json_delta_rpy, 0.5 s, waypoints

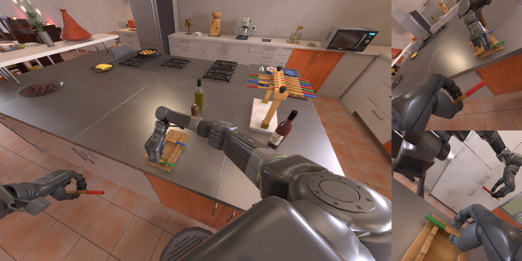R 472 -46 42, -12 15 -98, -64 74 19, 19, tips 15 30 125, 23 64 126, 7 64 126, -10 40 66, -22 39 60. L 402 239 140, 0 0 -100, -86 50 0, 7, tips 15 -36 124, 24 -58 125, 6 -58 125, -10 -43 55, -22 -42 51. Base. Head -28 45. Camera 64 -37 606, 62 -33 -71, -47 -88 0

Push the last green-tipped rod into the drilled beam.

{"right": {"position": {"x": 0.2, "y": 0.1, "z": -10.0}, "rotation": {"roll": 0.0, "pitch": -0.1, "yaw": 0.0}, "grip": 0.21, "thumb": {"thumb_x": 0.1, "thumb_y": -0.2, "thumb_z": 0.0}, "index": {"index_x": -0.1, "index_y": -0.2, "index_z": 0.0}, "ring": {"ring_x": -0.1, "ring_y": 0.1, "ring_z": -0.6}, "little": {"little_x": 0.3, "little_y": -0.1, "little_z": 0.0}}, "left": {"position": {"x": -0.1, "y": 0.0, "z": 0.2}, "grip": 0.00, "thumb": {"thumb_x": 0.9, "thumb_y": -12.8, "thumb_z": -4.5}, "index": {"index_x": -0.5, "index_y": 6.5, "index_z": -2.3}, "middle": {"middle_x": -0.6, "middle_y": 5.9, "middle_z": -2.8}, "ring": {"ring_x": -0.2, "ring_y": 0.6, "ring_z": 0.6}, "little": {"little_x": 0.4, "little_y": 0.0, "little_z": 0.0}}, "head": {"pan": 0.1, "tilt": 0.0}}
